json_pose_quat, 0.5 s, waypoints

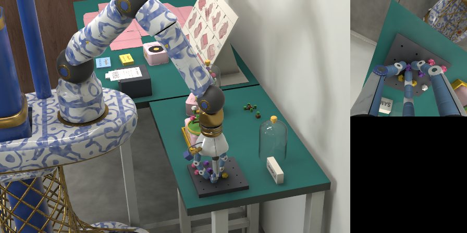R 397 -308 30, 0 1 -100, -1 100 1, 12, tips 0 -14 147, 12 7 147, -12 7 147. Base. Camera 89 -1597 1053, 14 84 -53, 98 -19 -5
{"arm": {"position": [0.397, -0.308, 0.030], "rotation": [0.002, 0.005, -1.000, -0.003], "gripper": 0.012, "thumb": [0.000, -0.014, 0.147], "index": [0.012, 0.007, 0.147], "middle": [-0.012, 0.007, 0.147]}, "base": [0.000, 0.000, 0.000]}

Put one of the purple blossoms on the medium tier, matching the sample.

{"arm": {"position": [0.398, -0.303, 0.049], "gripper": 0.000, "thumb": [0.000, -0.012, 0.146], "index": [0.008, 0.005, 0.145], "middle": [-0.008, 0.004, 0.145]}}
